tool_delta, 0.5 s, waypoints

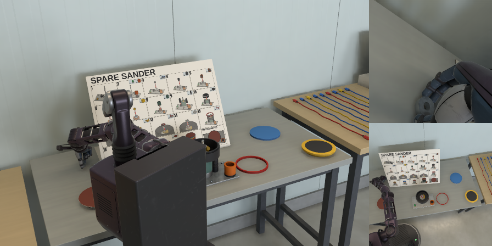R -484 939 1654, 0 100 0, -8 0 100, 25, tips 13 20 105, 20 57 106, 5 57 105, -8 34 56, -17 33 50. Base. Camera 952, -1 42 91, 100 4 0

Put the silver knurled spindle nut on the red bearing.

R500500500500500500482t501512497i499492498m500494498r500500498l500500498 B500500500
